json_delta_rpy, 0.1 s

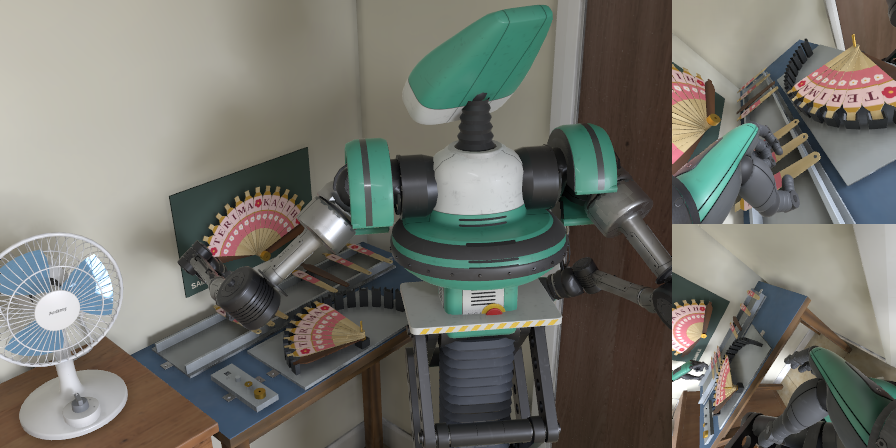R 180 -84 108, -17 96 -23, 85 2 -53, 96, tips 15 -12 123, 21 106 124, 4 106 125, -13 107 122, -28 104 102. L 285 501 54, -2 -2 -100, -65 76 0, 18, tips 17 -23 107, 17 -70 108, 7 -43 74, -10 -40 66, -21 -39 60. Base. Camera -1293 283 1015, 91 -1 -42, -4 -100 -6

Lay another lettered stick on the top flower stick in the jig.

{"left": {"position": {"x": 4.4, "y": 4.6, "z": -3.9}}}
